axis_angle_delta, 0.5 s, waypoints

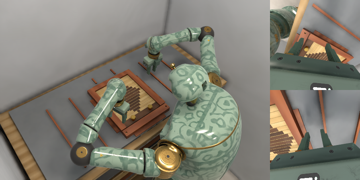R 458 -315 99, 0 1 -100, -35 -94 -1, 35. L 419 113 164, 0 -1 -100, 100 -5 0, 70. Base. Camera 41 663 1137, 31 -58 -76, -85 -52 5

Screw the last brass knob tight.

right position: 0.0 0.0 0.0
left position: 0.4 1.2 0.5; rotation: 0.12 -0.01 0.99 2.7
base: 0.0 0.0 0.0
